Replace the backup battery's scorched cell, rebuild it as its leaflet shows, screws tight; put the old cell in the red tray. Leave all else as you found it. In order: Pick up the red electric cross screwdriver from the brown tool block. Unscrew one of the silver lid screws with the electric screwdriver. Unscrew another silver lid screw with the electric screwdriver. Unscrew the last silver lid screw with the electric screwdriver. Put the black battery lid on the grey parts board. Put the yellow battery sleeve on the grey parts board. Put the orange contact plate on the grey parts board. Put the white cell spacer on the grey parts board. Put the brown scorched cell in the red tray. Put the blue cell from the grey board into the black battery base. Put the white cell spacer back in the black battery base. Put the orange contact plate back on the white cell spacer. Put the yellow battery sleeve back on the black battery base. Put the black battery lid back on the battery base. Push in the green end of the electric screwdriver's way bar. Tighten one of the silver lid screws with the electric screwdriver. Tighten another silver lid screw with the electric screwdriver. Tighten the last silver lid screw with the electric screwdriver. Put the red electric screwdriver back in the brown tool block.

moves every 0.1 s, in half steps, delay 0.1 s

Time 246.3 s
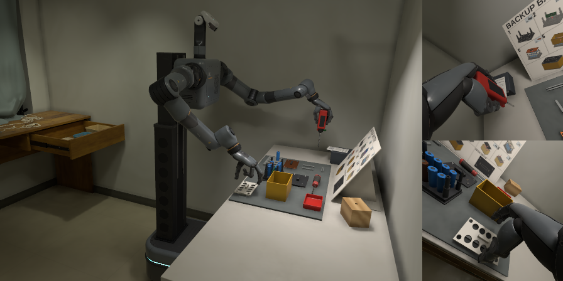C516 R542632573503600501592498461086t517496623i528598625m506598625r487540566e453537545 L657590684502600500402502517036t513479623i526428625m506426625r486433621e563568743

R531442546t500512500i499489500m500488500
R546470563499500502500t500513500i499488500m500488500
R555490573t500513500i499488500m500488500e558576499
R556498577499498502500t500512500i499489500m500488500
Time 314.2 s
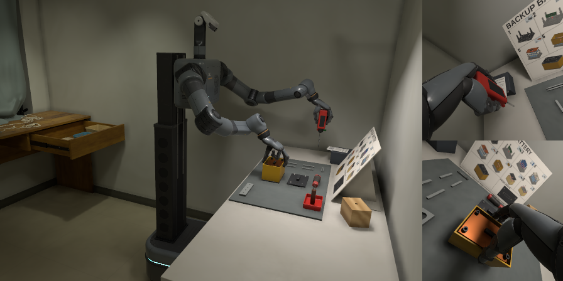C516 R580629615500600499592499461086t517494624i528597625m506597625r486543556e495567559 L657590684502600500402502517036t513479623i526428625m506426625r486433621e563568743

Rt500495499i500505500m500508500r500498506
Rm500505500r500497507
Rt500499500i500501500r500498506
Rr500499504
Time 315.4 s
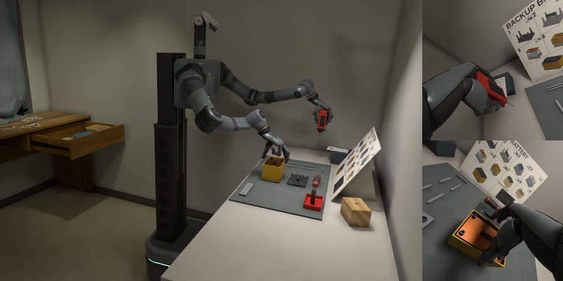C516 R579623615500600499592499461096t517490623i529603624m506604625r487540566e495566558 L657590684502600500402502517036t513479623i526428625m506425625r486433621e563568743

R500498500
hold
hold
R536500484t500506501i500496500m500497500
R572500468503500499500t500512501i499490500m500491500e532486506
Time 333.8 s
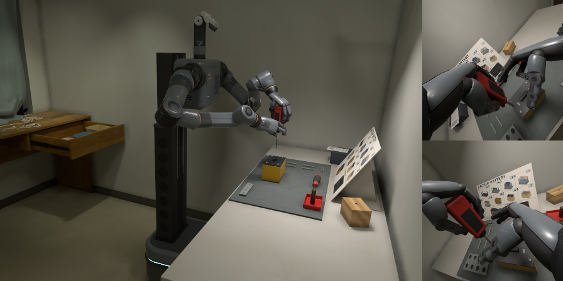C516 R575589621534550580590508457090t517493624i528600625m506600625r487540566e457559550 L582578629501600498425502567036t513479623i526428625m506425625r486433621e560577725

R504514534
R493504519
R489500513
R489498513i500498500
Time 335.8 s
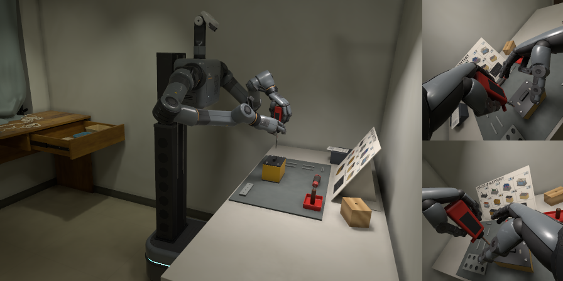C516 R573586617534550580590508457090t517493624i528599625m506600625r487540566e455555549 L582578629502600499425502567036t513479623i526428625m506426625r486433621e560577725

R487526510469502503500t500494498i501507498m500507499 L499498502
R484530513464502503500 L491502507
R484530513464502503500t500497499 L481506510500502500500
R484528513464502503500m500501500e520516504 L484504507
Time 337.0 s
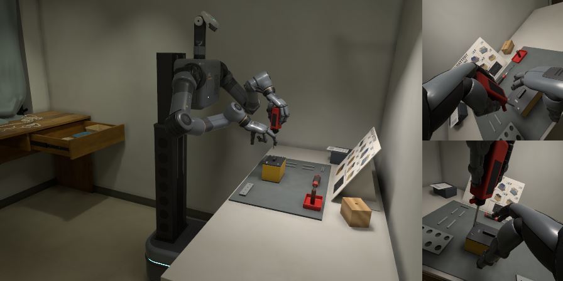C516 R565607622532593520588479457096t517487622i529606623m506607624r487540566e466571556 L579579631502600499426502567036t513479623i526428625m506426625r486433621e559578726

R486534514466502504500e532534528
R486534514464502505500e533536532
R487530512466502504500e531530531
R490520509480502503500e518518520
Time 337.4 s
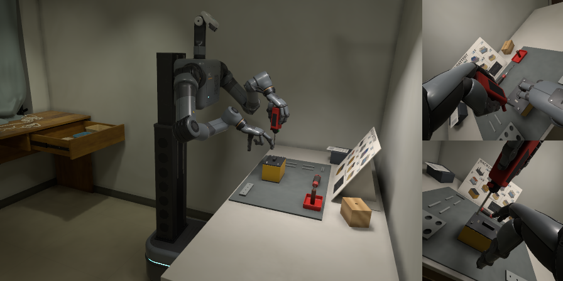C516 R561614624529595494588471462096t517487622i529606623m506607624r487540566e473578562 L579579631502600499426502567036t513479623i526428625m506426625r486433621e559578726

hold
hold
R500500500500500500500
hold
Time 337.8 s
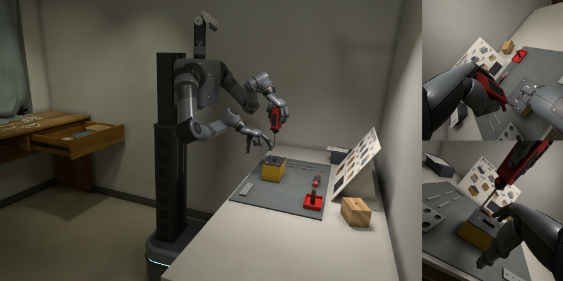C516 R560616624528595488588469463096t517487622i529606623m506607624r487540566e475580564 L579579631502600499426502567036t513479623i526428625m506426625r486433621e559578726

hold
hold
hold
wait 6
R498524499 L498516499
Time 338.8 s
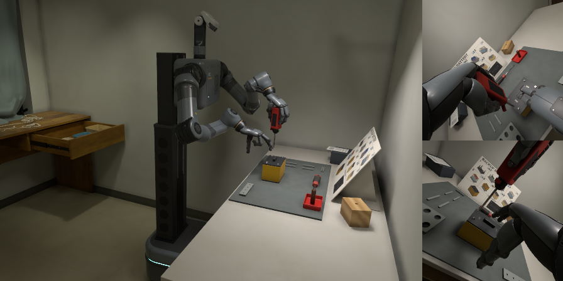C516 R561616625528595488588469463096t517487622i529606623m506607624r487540566e475580564 L579579631502600499426502567036t513479623i526428625m506426625r486433621e559578726

R498548499 L498532499
R499550502 L499524502
R499538502 L499506502
R497522501 L500500500
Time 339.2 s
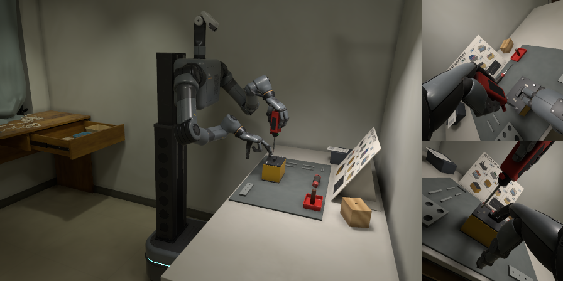C516 R561625624528595488588469463096t517487622i529606623m506607624r487540566e474581565 L579584631502600498426502567036t513479623i526428625m506426625r486433621e557579728

hold
R500500500
hold
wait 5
R500504500
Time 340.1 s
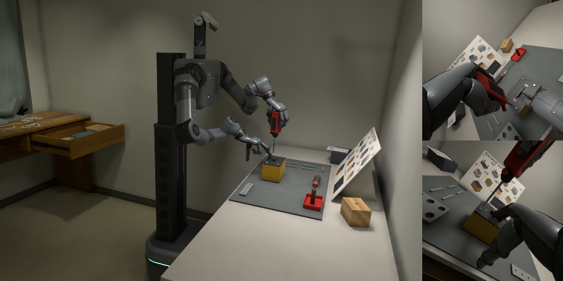C516 R560627624528595488588469463096t517487622i529606623m506607624r487540566e473582566 L579584631502600498426502567036t513479623i526428625m506426625r486433621e557580728

R500510500
R499512502
R499512502
R497514501
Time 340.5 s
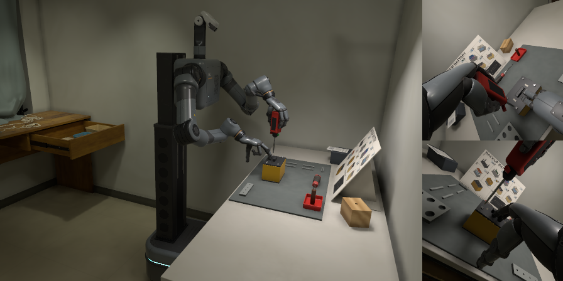C516 R561628625529595488587469463096t517487622i529606623m506608624r487540566e473582566 L579584631502600498426502567036t513479623i526428625m506426625r486433621e557580728

R498518499m500498501
R501518498
R501518498m500495502
R501518498i500498501
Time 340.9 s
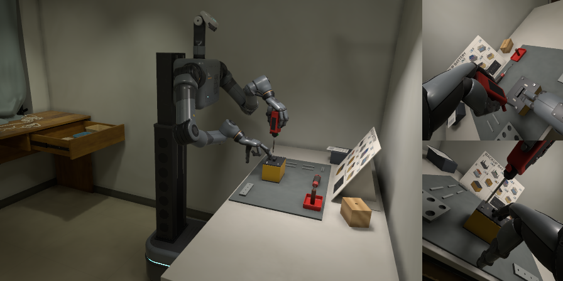C516 R561629625531594487587466463096t517487622i529608623m506611623r487540566e473583567 L579584631502600498426502567036t513479623i526428625m506426625r486433621e557579728

Rm500493503
Ri500497501m500492503
Rm500491503
Ri500496501m500490503
R499520497m500489503
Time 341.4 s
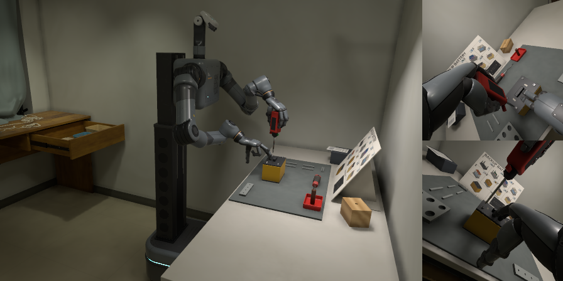C516 R561629625532594486586465463096t517487622i529607623m506611624r487540566e473583567 L579584631502600498426502567036t513479623i526428625m506426625r486433621e557580728

R499522497m500489503
R499524497i499495501m500488502
Ri499493502m500488503
Ri499491503m500487503
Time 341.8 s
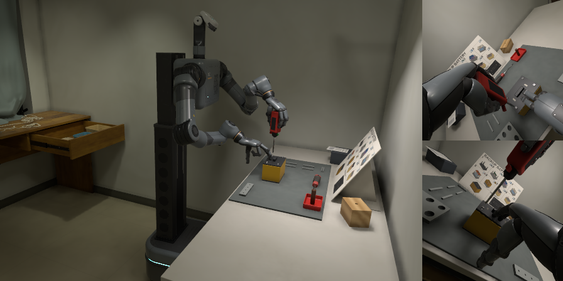C516 R561630625533593486586464463096t517487622i529606623m506611624r487540566e473583567 L579584631502600498426502567036t513479623i526428625m506426625r486433621e557580728

R499524497i499489503m500486503
Ri499489503 L503500499
Ri499489503m500486503 L500504500
R496526499i499489503m500486503 L498508499
Ri499487503m500486503 L501508498
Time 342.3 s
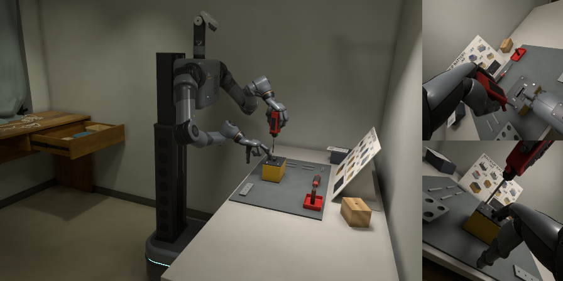C516 R561629625533593486586464463096t517487622i529604624m506609624r487540566e473583567 L579584631502600498426502567036t513479623i526428625m506426625r486433621e557580728

Rm500485503 L503510499
L503510499
Ri499487503 L503510499
Rm500485503 L503510499
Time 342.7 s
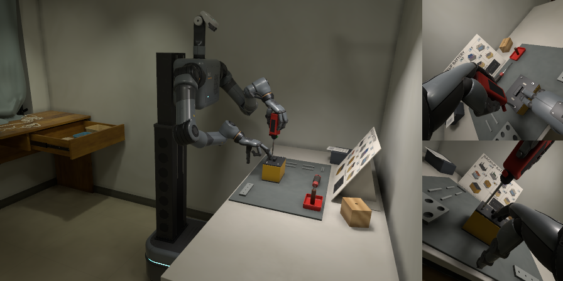C516 R561629625534593486585463463096t517487622i529603624m506608624r487540566e473583567 L578587631502600498426502567036t513479623i526428625m506426625r486433621e556580729

L503512499
L503500499
hold
Rm500484502
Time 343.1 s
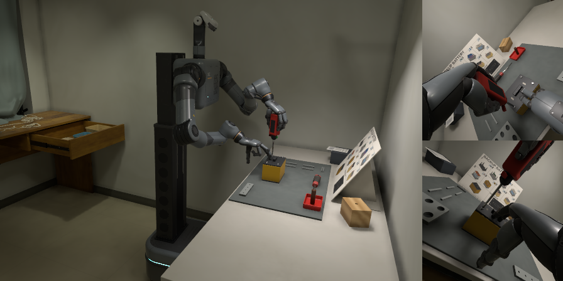C516 R561629625534593486585463463096t517487622i529603624m506608625r487540566e473583567 L578587631502600499426502567036t512479623i526428625m506426625r486433621e556581729

hold
hold
Rm500484502
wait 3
L503508499
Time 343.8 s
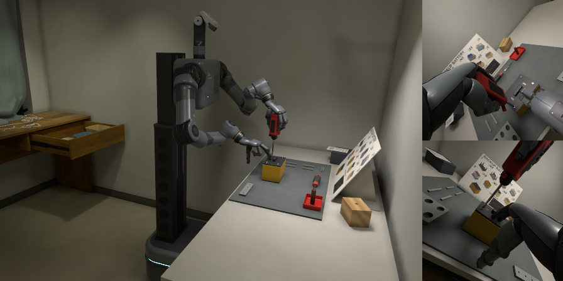C516 R561629625534593486585463463096t517487622i529602624m506608625r487540566e473583567 L578587631502600498426502567036t512479623i526428625m506426625r486433621e556581729

Rm500484502 L503518499
L502522501
L504522501
L504522500
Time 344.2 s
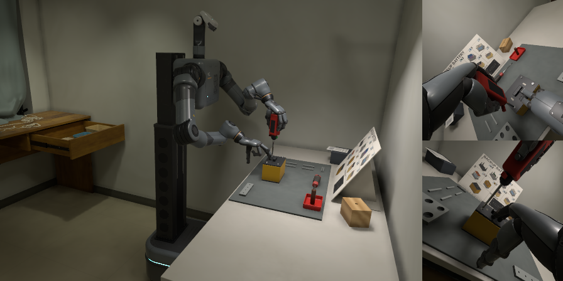C516 R561629625534593486586463463096t517487622i529602624m506608624r487540566e473583567 L578588631502600498426503567036t512479622i526428625m506426625r486433621e555581730

Rm500483502 Lt507468491
hold
hold
hold
